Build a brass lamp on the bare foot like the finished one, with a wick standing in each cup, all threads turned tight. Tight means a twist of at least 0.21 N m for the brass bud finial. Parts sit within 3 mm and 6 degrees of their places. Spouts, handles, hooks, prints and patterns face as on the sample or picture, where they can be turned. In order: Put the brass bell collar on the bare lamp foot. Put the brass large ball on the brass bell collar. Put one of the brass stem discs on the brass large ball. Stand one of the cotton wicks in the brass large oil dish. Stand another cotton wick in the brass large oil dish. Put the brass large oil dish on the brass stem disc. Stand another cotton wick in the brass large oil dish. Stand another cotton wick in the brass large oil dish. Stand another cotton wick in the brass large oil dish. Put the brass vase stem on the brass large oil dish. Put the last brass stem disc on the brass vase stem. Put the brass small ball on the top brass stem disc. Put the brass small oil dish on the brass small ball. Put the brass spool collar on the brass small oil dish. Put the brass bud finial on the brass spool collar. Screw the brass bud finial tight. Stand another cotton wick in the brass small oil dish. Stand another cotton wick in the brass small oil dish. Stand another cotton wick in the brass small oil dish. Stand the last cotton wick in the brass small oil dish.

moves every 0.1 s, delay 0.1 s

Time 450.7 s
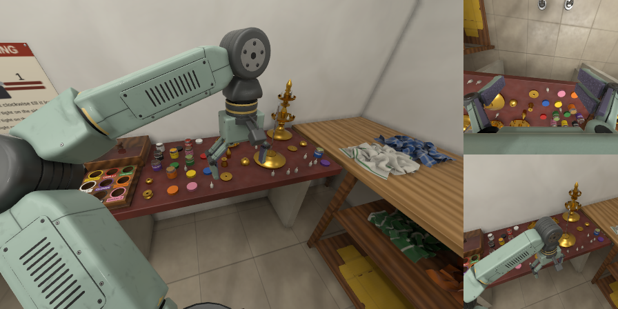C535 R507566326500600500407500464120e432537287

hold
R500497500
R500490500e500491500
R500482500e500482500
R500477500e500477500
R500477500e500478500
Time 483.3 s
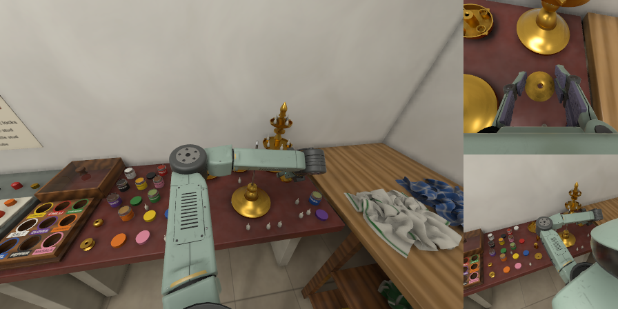C536 R563618380501577564598486515051e473567329

R480458474500510500500
R477462470500512500500
R476464469500513500500
R475465469500512500500
R474466470499512500500
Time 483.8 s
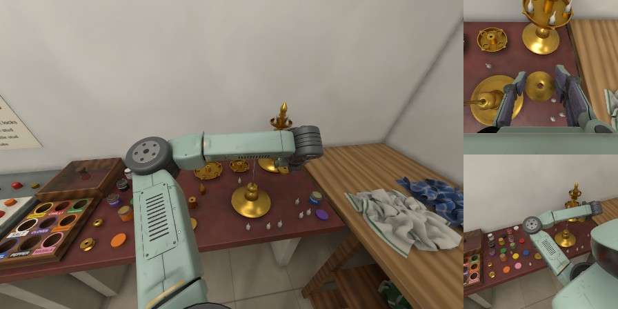C536 R553595366514577563599486496051e455558320

R473465471499513501500
R472465472500513501500
R470464473500513500500
R468464476500513500500
R465465481499513500500e473516478
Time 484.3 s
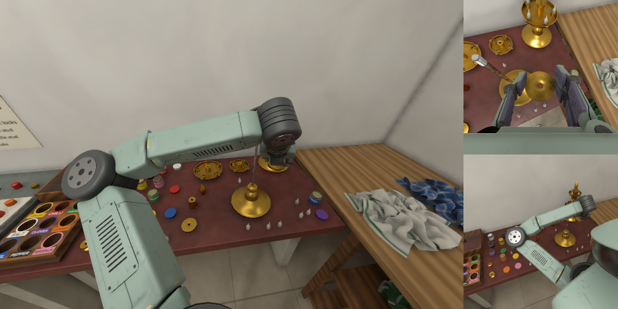C535 R538576350528577558595486472051e435557306

R463466486499512500500e477518481
R465470497500511500500
R470476509500509500500
R480483517499506500500
R494493518500503500500
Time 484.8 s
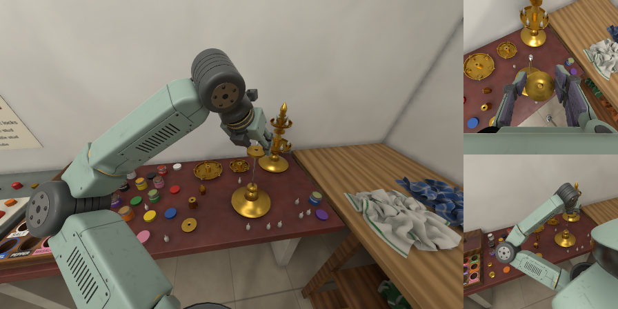C535 R519559345540577550587486452051e424565296

R503498514
R503500508
hold
hold
hold
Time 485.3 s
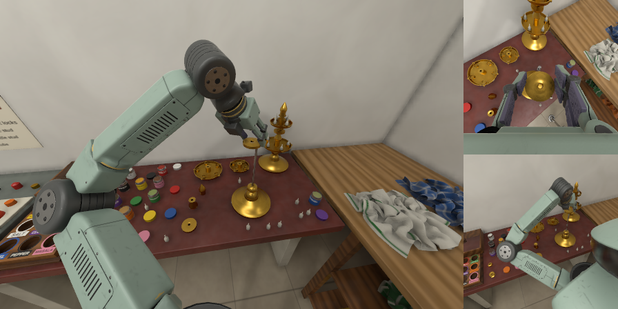C535 R518557351541577549585486450051e425566298

hold
R505500508
R509500515
R512501519
R511500518
R508501512
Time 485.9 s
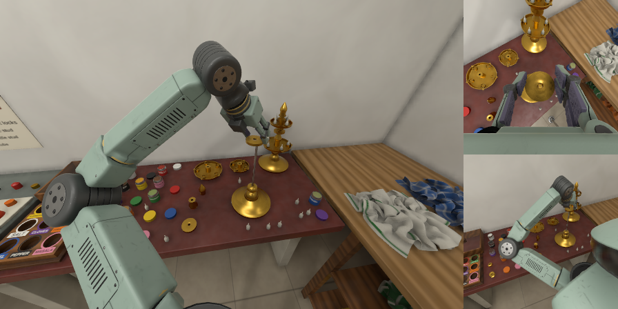C536 R521557356541577549585486450051e428564301

R504502506
R501503502
R500505500
R500506500
R500507500
